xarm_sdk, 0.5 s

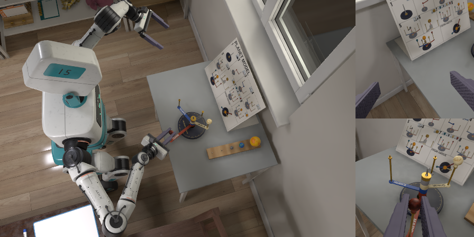R 458 -106 176, 61 59 -52, 68 -73 -3, 21. L 481 401 266, 69 -27 -68, -33 -94 4, 128. Base. Camera 387 -582 1646, 7 35 -93, 99 -14 3
right.set_servo_cartesian([457.7, -105.8, 175.7, -177.0, -58.4, 40.6])
right.set_gripper_position(138)
left.set_servo_cartesian([481.3, 401.4, 266.3, 177.0, -47.4, -17.2])
left.set_gripper_position(850)
base.move(0.0, 0.0, 0.0)

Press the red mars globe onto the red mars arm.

right.set_servo_cartesian([458.8, -106.0, 173.7, -176.9, -58.6, 40.8])
right.set_gripper_position(0)
left.set_servo_cartesian([481.8, 401.5, 265.8, 176.9, -47.4, -17.2])
base.move(-0.1, 0.0, 0.0)
